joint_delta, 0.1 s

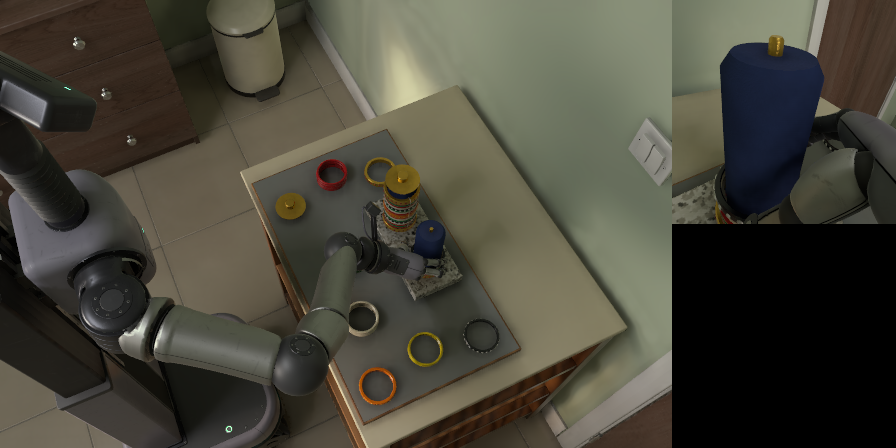R joints 84 43 66 99 17 66 -20, 611 -148 889, 60 30 -74, 52 -85 7, 76, tips 13 -6 104, 20 81 105, 5 84 105, -8 34 53. Torso joints 803. Base. Camera 272 -633 2117, 15 45 -88, 92 -39 -5

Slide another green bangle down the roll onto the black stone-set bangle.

R515552487594483536510504t500498499i500506500m500502500r500500502 B500500500
